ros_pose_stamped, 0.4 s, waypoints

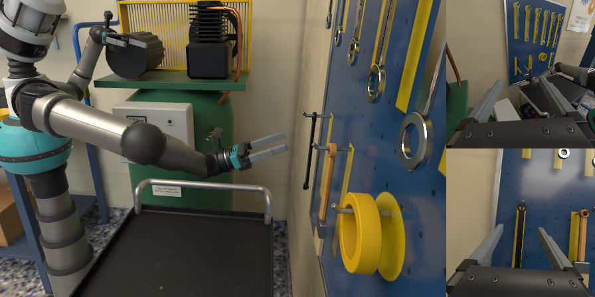R 510 -495 1125, 66 -65 38, -70 -71 1, 76. L 372 105 1341, 24 -96 -12, -96 -25 12, 80. Camera -61 -1003 1434, 55 73 -40, 80 -60 -1
right_pose: {position: {x: 0.5101, y: -0.4952, z: 1.1253}, orientation: {x: 0.514, y: -0.209, z: 0.769, w: 0.318}}
right_gripper: {position: 0.0761}
left_pose: {position: {x: 0.3716, y: 0.1049, z: 1.3414}, orientation: {x: 0.616, y: -0.426, z: 0.496, w: 0.439}}
left_gripper: {position: 0.0800}

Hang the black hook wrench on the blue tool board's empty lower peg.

right_pose: {position: {x: 0.4855, y: -0.4720, z: 1.1226}, orientation: {x: 0.513, y: -0.210, z: 0.769, w: 0.317}}
right_gripper: {position: 0.0800}
left_pose: {position: {x: 0.3718, y: 0.1050, z: 1.3414}, orientation: {x: 0.616, y: -0.426, z: 0.496, w: 0.439}}
